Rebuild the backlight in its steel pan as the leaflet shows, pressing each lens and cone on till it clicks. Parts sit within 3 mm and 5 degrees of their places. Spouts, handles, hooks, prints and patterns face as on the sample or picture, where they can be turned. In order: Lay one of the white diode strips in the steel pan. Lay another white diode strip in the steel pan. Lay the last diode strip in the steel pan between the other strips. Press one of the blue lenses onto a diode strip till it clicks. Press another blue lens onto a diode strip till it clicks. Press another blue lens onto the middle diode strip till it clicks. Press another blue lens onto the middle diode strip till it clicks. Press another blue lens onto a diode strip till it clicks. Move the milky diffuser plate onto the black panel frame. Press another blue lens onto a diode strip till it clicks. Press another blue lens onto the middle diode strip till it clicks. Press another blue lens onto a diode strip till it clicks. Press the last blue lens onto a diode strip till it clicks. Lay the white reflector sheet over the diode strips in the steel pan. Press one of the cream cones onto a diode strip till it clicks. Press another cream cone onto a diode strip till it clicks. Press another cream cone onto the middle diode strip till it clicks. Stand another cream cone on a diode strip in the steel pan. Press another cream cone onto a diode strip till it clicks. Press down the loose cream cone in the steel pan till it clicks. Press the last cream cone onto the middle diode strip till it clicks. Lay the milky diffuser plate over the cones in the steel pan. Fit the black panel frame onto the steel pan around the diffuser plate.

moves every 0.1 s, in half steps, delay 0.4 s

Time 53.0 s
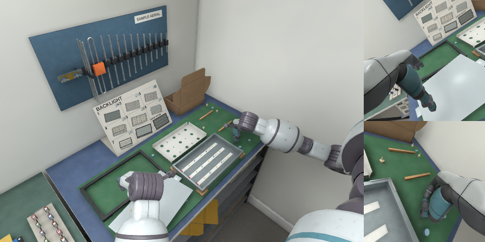C541 R582732481500600500517500599001t524542633i527572636m509554593e683697411 L459695362500600500571500430119t521514652i530370654m506370654e483687238

R500486500t501506498i501494498m500500496
R499470498t501503499i501496499m500500496
R493454486500502500500m500500496
R485448468500506500500m500500496
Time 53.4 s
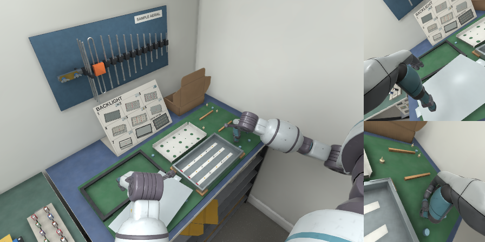C541 R582732481500600500517500599001t524542633i527572635m509554590e683697411 L459695362500600500571500430119t521514652i530370654m506370654e483687238

R473462442500508500500t500504498m500500496
R465482423499510498500t500505498i500495498m500500496e461524490
R461494414499512498500i501494497m500501497e454528485
R461498414500512500500t501507497i501493496e451532480
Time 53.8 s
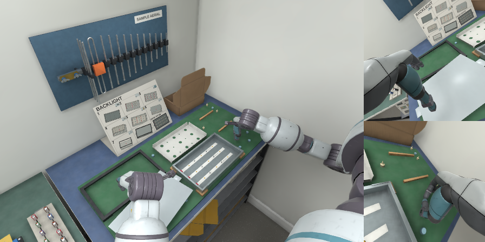C541 R581726480500600500517500599001t524542633i527572636m509554585e682696412 L459695362500600500571500430119t521514652i530370654m506370654e483687238

R469502433500508500500m500501499e460528480
R478504455499506498500t501508496i502492495e450546451
R483498469500504500500t501507497i502493496e427572404
R485504468498504500500t501506497i501494497e417578379
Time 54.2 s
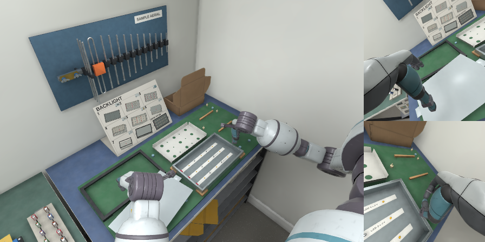C541 R575720465500600500524500597002t524542633i527572636m509555580e674701409 L459695362500600500571500430119t521514652i530370654m506370654e483687238

R486506466500506498500t501507497i501493497e427558396
R481510460502506499500t501508497i501492496e442538416
R480522456500506498500t501508496e455530425
R487528470e467522432
